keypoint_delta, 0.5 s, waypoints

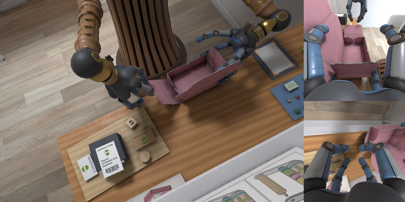R -89 685 283, 43 90 6, 86 -40 -31, 48, tips 0 -34 179, 34 0 179, 0 34 179, -34 0 179. L 197 684 412, -86 31 -41, -50 -67 55, 193, tips 0 107 179, 106 0 179, 2 -105 179, -105 2 180. Base. Camera 1601, -7 94 34, 100 7 0

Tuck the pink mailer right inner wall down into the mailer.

R507543501495502507503500503t500500500i501500500m501501500r500500500 L499503500508507493491490510t500500500i501499500m464531501r528464500 B500500500
